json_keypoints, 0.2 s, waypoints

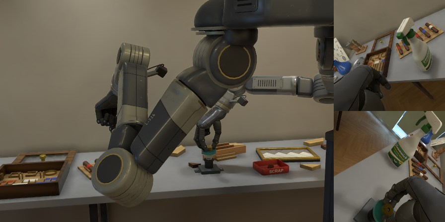R 506 -141 91, 1 -1 -100, 34 94 -1, 16, tips 12 31 124, 24 61 125, 6 64 125, -10 42 57, -21 40 52. L 427 259 225, 0 0 -100, -100 0 0, 31, tips 15 -15 124, 15 -78 125, 7 -44 74, -10 -40 66, -21 -39 60. Base. Camera -469 762 487, 79 -58 -20, -60 -80 -3
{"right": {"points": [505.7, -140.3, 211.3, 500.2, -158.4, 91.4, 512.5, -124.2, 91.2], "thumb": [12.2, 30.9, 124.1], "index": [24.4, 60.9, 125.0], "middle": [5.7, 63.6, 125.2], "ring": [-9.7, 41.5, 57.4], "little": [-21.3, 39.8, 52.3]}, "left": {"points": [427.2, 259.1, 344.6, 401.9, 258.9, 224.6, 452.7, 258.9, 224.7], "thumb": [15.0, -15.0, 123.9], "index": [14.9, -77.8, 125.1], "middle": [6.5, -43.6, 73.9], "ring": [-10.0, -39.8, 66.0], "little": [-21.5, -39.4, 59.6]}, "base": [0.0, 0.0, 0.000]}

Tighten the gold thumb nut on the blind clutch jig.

{"right": {"points": [506.9, -140.1, 210.7, 500.2, -148.1, 90.7, 514.6, -132.3, 90.7], "thumb": [18.4, 46.2, 120.0], "index": [22.8, 55.1, 123.2], "middle": [5.5, 55.1, 121.9], "ring": [-10.7, 42.5, 56.4], "little": [-21.3, 40.8, 51.4]}, "left": {"points": [427.8, 259.3, 344.5, 402.5, 259.0, 224.4, 453.3, 259.1, 224.5], "thumb": [15.0, -14.4, 123.9], "index": [14.9, -78.1, 125.0], "middle": [6.5, -43.6, 74.0], "ring": [-10.0, -39.9, 66.1], "little": [-21.3, -39.5, 59.3]}, "base": [-0.2, 0.0, 0.000]}
